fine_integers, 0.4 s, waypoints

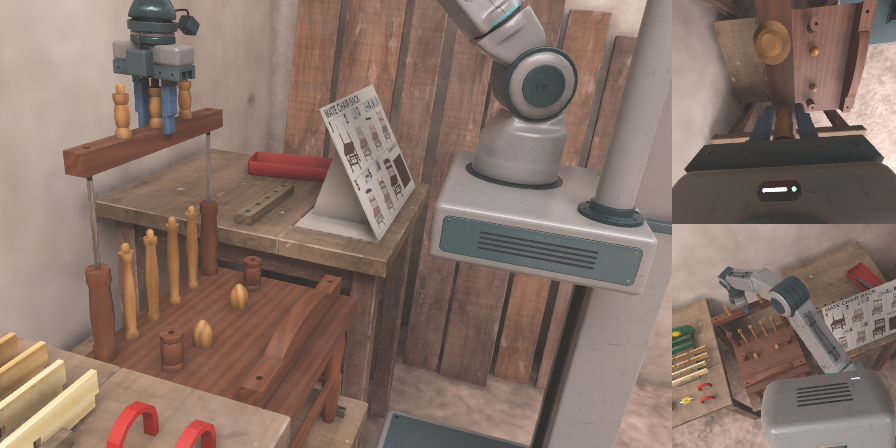R 607 246 1051, 0 0 -100, -100 2 0, 32. Base. Camera 109 996 1255, 24 -90 -38, -96 -29 8
60746,24615,105052,22017,-22403,44,3184,0,0,0

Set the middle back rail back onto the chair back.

60783,24576,104168,22021,-22411,44,0,-1,2,-1
